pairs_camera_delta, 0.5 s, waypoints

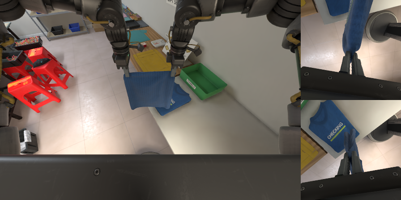R 120 -145 543, 0 56 83, 0 83 -56, 7. L -124 -142 542, 0 56 83, 0 83 -56, 6. Base. Head 0 56. Camera 786, 0 -56 -83

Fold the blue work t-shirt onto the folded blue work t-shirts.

R: position x=+0 y=+0 z=-1 rotation rx=-0.3 ry=+0.2 rz=+0.2 grip=-2 | L: position x=+1 y=+0 z=-1 rotation rx=+0.2 ry=-0.2 rz=+0.5 grip=-6 | base forward=+0 left=+0 turn_left=+16.3
